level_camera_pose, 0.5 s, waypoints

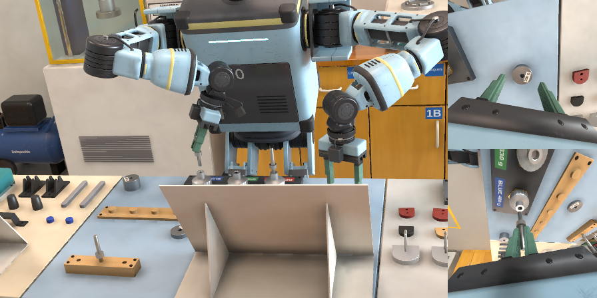R -166 717 1652, -43 90 -9, 20 0 -98, 9. L 212 795 1494, 0 100 0, 79 0 -61, 68. Base. Camera 862, -5 41 91, 99 12 0
R459679663457590491520500402009 L553699623500600500579500439068 B500500500

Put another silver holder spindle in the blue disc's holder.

R458685662457590492520500402000
